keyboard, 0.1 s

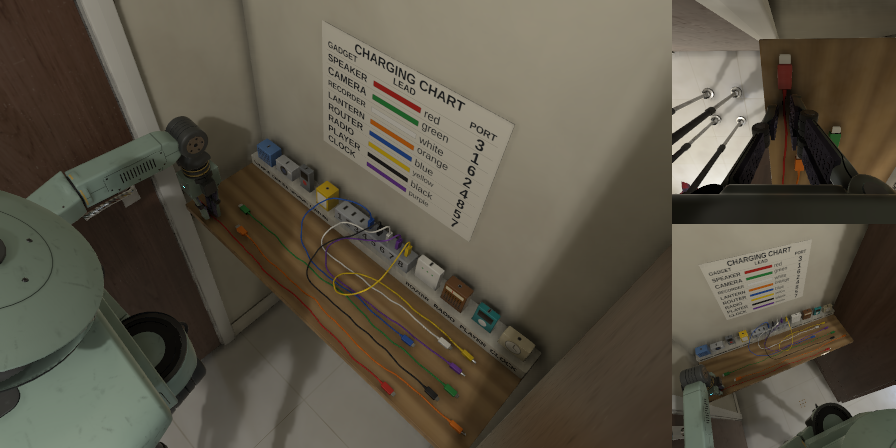R -315 937 781, 0 100 0, 72 0 69, 14. Base. Camera 960, 1 79 62, 100 -1 0

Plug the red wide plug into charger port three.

> f1 s1
